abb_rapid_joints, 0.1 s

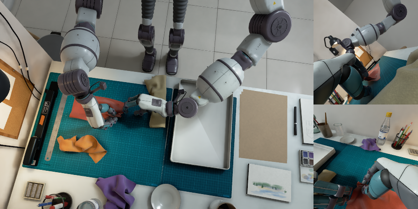R joints 36 14 -10 91 32 -83 22, 710 -135 59, -26 40 -88, 96 3 -27, 1, tips 21 47 153, 30 67 154, 6 69 154. L joints 56 32 -68 77 -37 41 64, 665 -58 45, 22 -65 -73, 13 76 -64, 31, tips 21 -32 153, 30 -84 155, 6 -84 155. Torso joints 528. Base. Camera 924 78 1038, -29 -3 -96, -14 99 1
T_ROB_R: MoveAbsJ [36.0,13.5,-10.3,91.4,32.3,-83.1,21.9], vmax, fine, tool0;
T_ROB_R: g_MoveTo 1.0;
T_ROB_R: Set_thumb [21.3,46.6,152.6];
T_ROB_R: Set_index [29.6,67.3,153.9];
T_ROB_R: Set_middle [6.0,68.6,153.9];
T_ROB_L: MoveAbsJ [56.4,32.0,-68.2,77.0,-37.4,40.9,64.3], vmax, fine, tool0;
T_ROB_L: g_MoveTo 31.4;
T_ROB_L: Set_thumb [21.0,-32.1,153.0];
T_ROB_L: Set_index [30.1,-83.9,154.7];
T_ROB_L: Set_middle [5.7,-83.9,154.8];
Set_torso [528.5];
Set_base [0.0,0.0,0.0];

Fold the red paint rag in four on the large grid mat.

T_ROB_R: MoveAbsJ [37.6,13.3,-10.7,89.1,32.4,-84.8,22.2], vmax, fine, tool0;
T_ROB_R: g_MoveTo 0.0;
T_ROB_R: Set_thumb [21.5,48.9,151.9];
T_ROB_R: Set_index [29.5,65.8,153.8];
T_ROB_R: Set_middle [6.0,68.3,153.8];
T_ROB_L: MoveAbsJ [58.8,30.1,-69.2,72.4,-37.3,47.3,64.1], vmax, fine, tool0;
T_ROB_L: g_MoveTo 33.6;
T_ROB_L: Set_thumb [21.0,-31.4,153.0];
T_ROB_L: Set_index [30.1,-84.5,154.7];
T_ROB_L: Set_middle [5.7,-85.0,154.8];
Set_base [0.1,0.2,0.0];
